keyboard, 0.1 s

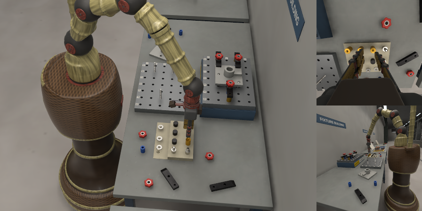R 133 1318 1037, -1 100 1, -8 0 -100, 38. Base. Camera 1427, 0 74 67, 100 0 0

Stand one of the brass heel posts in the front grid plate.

> f1
